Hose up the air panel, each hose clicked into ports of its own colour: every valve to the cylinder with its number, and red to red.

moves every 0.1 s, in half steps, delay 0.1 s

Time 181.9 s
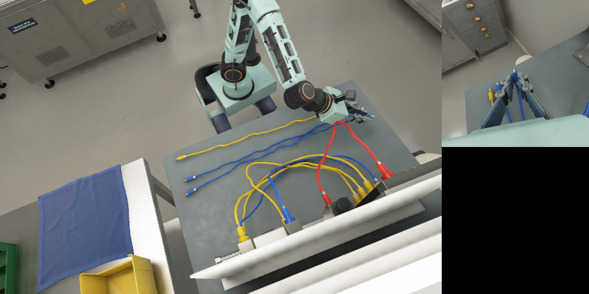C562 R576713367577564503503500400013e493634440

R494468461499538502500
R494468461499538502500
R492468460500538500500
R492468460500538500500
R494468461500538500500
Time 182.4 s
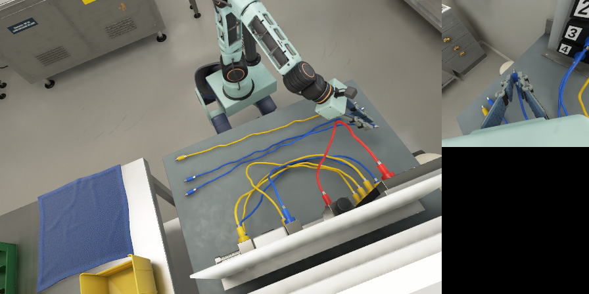C562 R574704356572565475468500405013e477631442

R497468460500538500500
R495468459500538500500
R493472458500538500500
R492472456500540500500
R492476456500540500500
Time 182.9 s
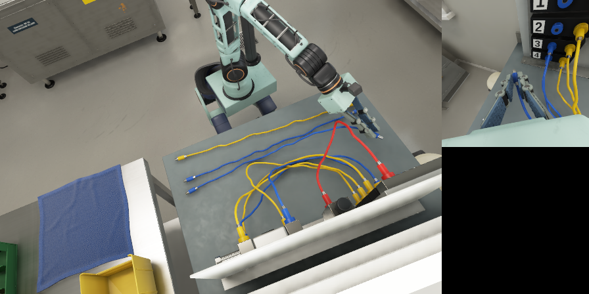C562 R572696345559564452437500422013e472631442

R490478455500540500500
R489482452500538500500
R487486452498538499500e556508510
R489492452498536499500
R493494458498530499500
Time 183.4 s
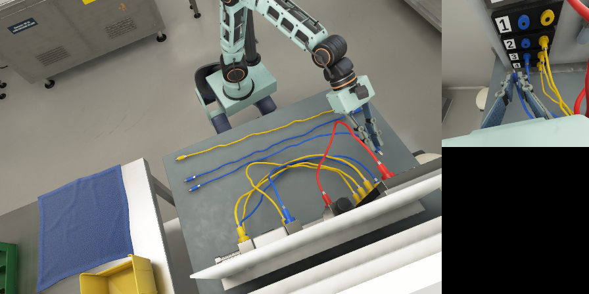C562 R570691333539564434414500449013e483632444

R493496454500526500500
R498496456500520500500
R504500465500512500500
R504500474
R502500486
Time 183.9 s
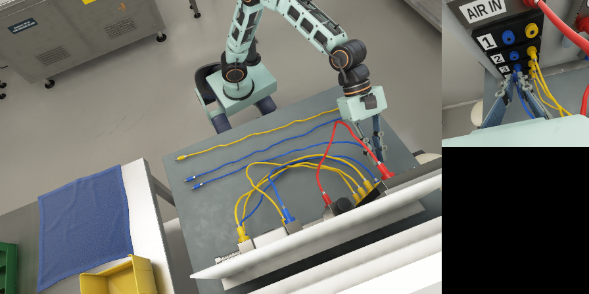C562 R569690322526564428406500466013e499636444

R502500496
hold
R500500500500502500500
hold
hold
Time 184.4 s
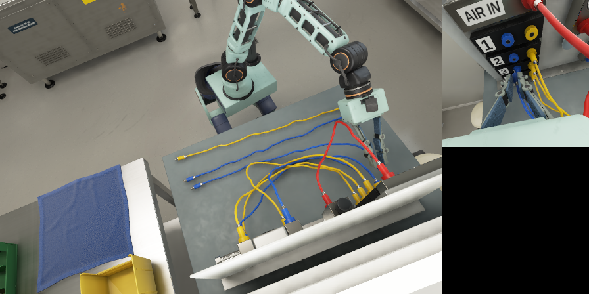C562 R570690321526564428406500467013e501637443

R499490487
R498482473
R499488470
R503496476498498499500
R508500481
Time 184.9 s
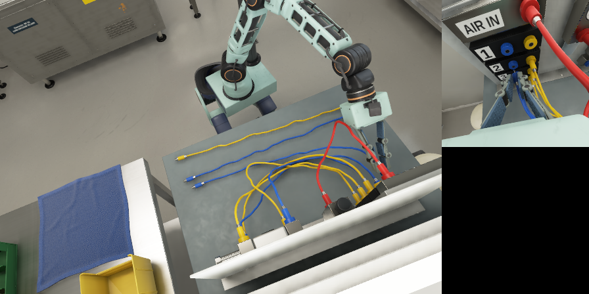C562 R569687315526564428406500467013e502638440

R505500487
R505498487
R504498484498500499500
R505500483
R506500479496500498500
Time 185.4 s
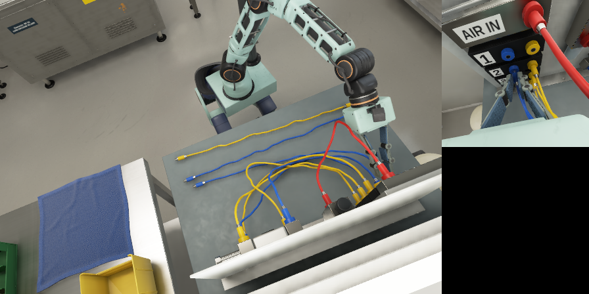C562 R571688312526564428406500466013e505639437

R505498476494502498500
R508498471
R507498466493500497500
R507498468
R507498466
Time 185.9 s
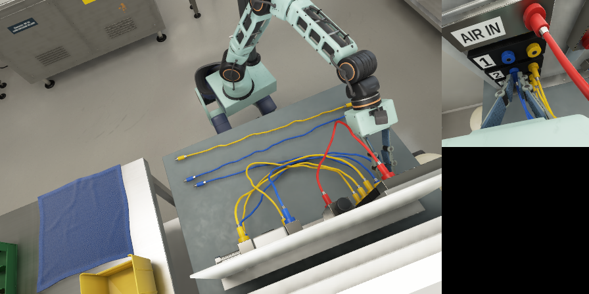C562 R571688310526564428406500467013e507640435

hold
hold
R505498478493500497500
R504500491496500498500
R503500499498500499500
R500500506500498500500
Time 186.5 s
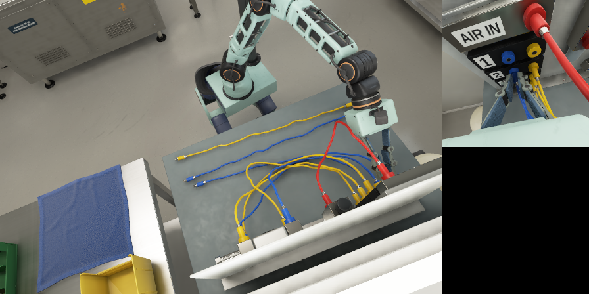C562 R571688310526564428406500467013e506640435

R500500506
hold
R500500506502500501500
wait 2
R499498502500500500500
hold
